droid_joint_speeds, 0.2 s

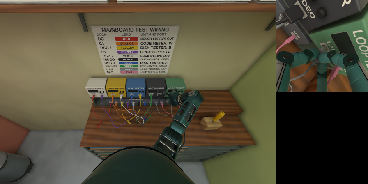R joints 39 36 71 43 -107 21, 607 -248 164, 73 -1 -68, 33 -87 36, 4, tips 0 -15 151, 1 1 146, -13 7 151. Torso joints 774. Base. Head 0 50. Camera 106 0 814, 64 0 -77, 0 -100 0

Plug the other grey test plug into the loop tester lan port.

[-0.04, 0.06, -0.14, -0.02, 0.08, -0.03, 0.98, 0.000, 0.000, 0.000, 0.000, 0.000, 0.000, 0.000, 0.000, 0.000, 0.000, 0.000, 0.000, 0.00, 0.00, 0.00]
